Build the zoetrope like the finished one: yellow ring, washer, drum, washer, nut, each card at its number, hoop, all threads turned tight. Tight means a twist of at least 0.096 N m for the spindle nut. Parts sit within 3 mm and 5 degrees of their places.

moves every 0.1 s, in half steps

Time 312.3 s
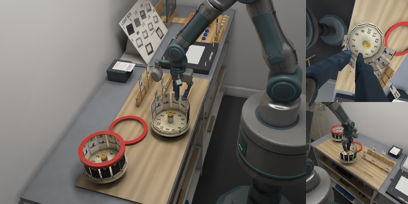C541 R506748543499600498406500533016e567611521

R412510611
R413508611
R418508605502500499500
R430506590
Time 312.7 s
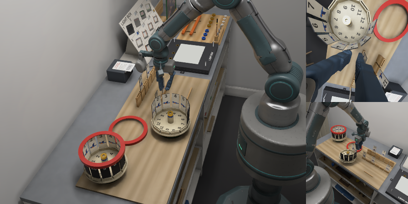C541 R489750565500600498406501533016e554621532

R442506571504502501500
R460508548
R475514530
R488520515
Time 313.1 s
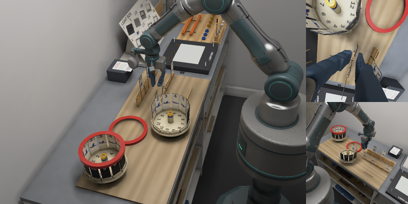C541 R481752574500600500406500534016e547629539

R498522505
R502514499
hold
hold
hold
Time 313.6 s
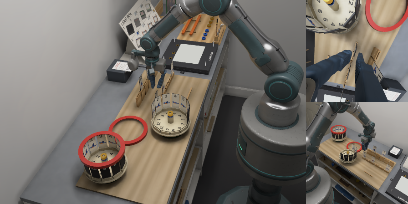C541 R480755575500600500406500534016e545631540

R501498497
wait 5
R502496495
hold
hold
hold
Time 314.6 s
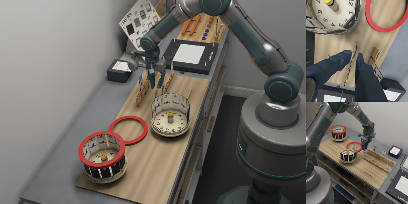C541 R480755574500600500406500534016e545630540

R502514499
R504534499500498500500
R506556498
R506564498498498501500
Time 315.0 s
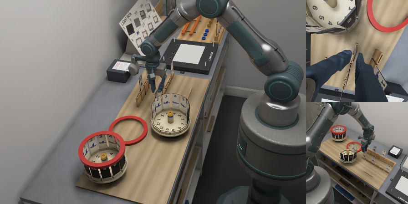C541 R481763574500600500406500533016e543633541

R507554495
R507534496
R507512496
hold
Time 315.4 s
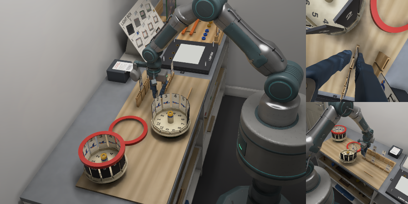C541 R482770574500600499405500533016e540637543

hold
R502498499500500500484
hold
hold
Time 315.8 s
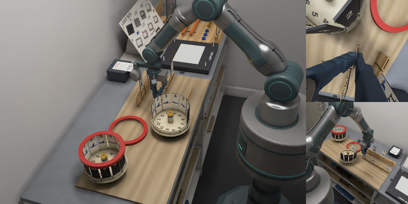C541 R482770574500600499405500533002e540637543

hold
hold
hold
R501482497
R501466497
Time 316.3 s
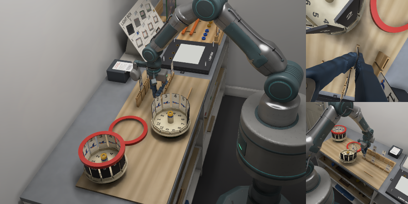C541 R482769574500600499405500533002e540637543

R501444497
R502428499
R502402499
R501380497
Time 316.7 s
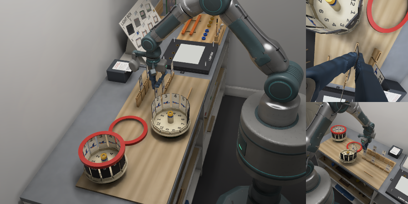C541 R482753574499600499405500533002e546630540

R506374492499490498500
R511386482499476498500
R523414459499450498500
R531438438498424499500
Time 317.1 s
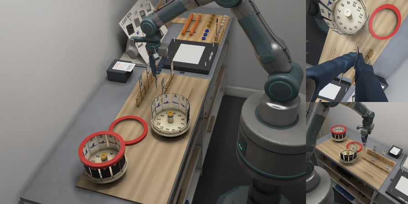C541 R484733569500600499400500509002e556621533

R542466420496402499500
R545484414496392496500
R548498411497386495500
R547500411498386495500
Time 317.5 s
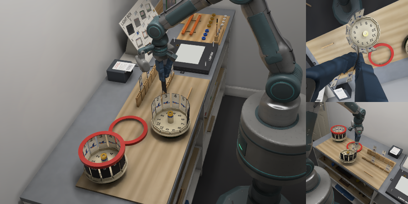C541 R493730552503600499421502438002e563614525

R547502411498386496500
R548500413498388496500
R547502414499386496500
R546500415499388494500
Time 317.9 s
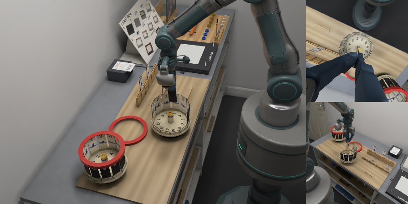C541 R502731535506600503489503401002e571609516

R544502419499394494500
R539500427500404496500
R532504440500420498500
R527510452501436498500
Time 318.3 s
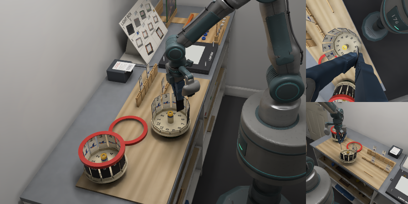C541 R509732521505600507550504413002e577607510

R520538465501454498500
R512566477500470500500
R507580488498484499500
R504572495
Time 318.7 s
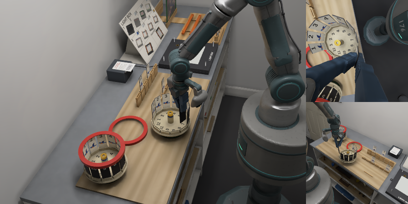C541 R511745517505600508566503425002e572609508

R504550498
R504530501
R503512500
hold
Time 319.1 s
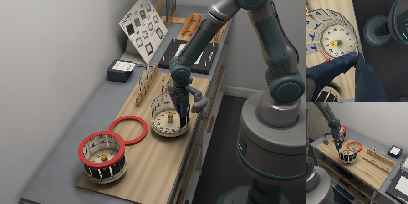C541 R511751517504600508565503424002e566611509

hold
hold
R503500500
hold
hold
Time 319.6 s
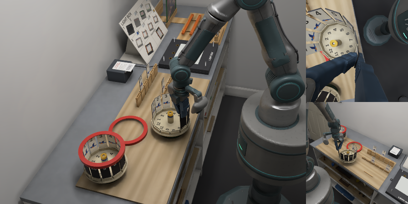C541 R511751517504600508565503424002e565611509

hold
hold
hold
R502498501
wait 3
R499504507501498498500
R500512513
R499514513
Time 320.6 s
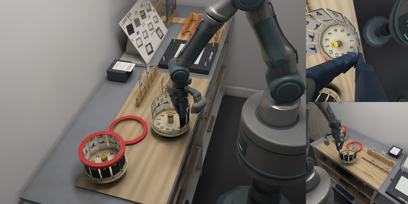C541 R511753519505599508566503425002e563612509

R502510504
R504506498
R505504494
R501500496
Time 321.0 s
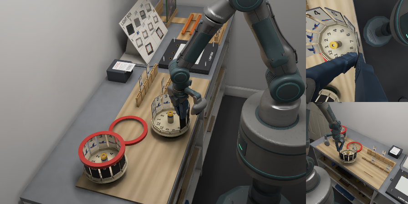C541 R511754519505599509566503425002e562613509

R497500497500502500500
R497502500498502499500
R500508503496502499500
hold
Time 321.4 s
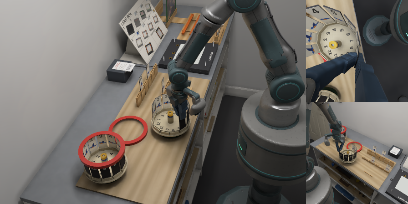C541 R511756519506600507565501424002e560613510

hold
hold
R505504504493498505500
R508510509487498510500
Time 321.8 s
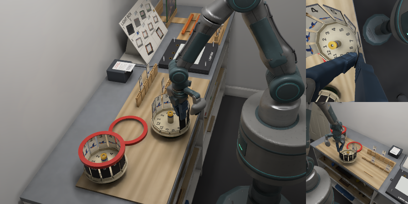C541 R511756519504600504566500424002e560614511

R508510512486498509500
R506508508490500505510
R503504503496500502500
hold
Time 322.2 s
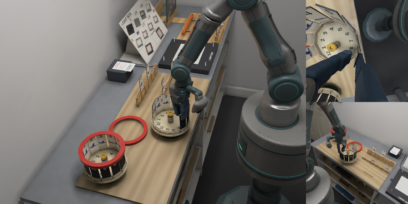C541 R511758521501600498566497425016e561614514

hold
hold
hold
hold
R503484497
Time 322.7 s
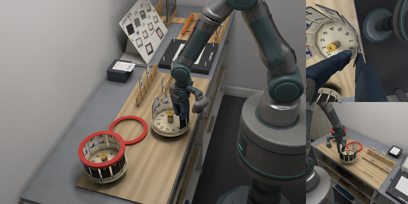C541 R512758521501600498566498425016e561614514

R504468495
R504452495
R503446500500502500500
R495454514500510500500
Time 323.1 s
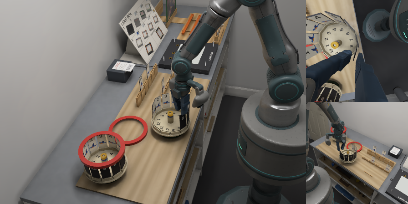C541 R512749520501600498565498424016e568610513

R488468532500524500500
R474484565500548500500
R463490592500570500500
R453492617502586501500
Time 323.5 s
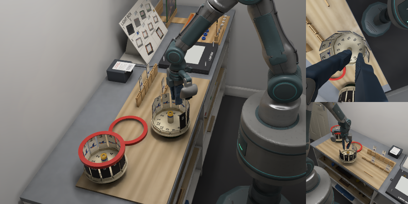C541 R506746535500600497533497406016e567611517

R450490627502594501500
R451490630502598501500
R449492630502598500500
R448492630504598500500
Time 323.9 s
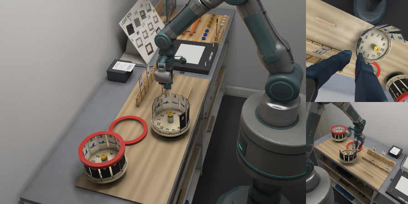C541 R495744561499600498467497406016e560616529

R448492629504598499500
R448490628502600499500
R449490628503600501500
R449490629503598500500
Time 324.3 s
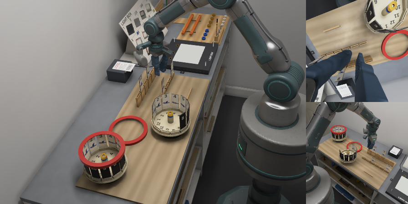C541 R485743587500600499414499448016e552626542

R450492627503596500500
R451492621503592499500
R455492610502586501500
R464492590504572501500
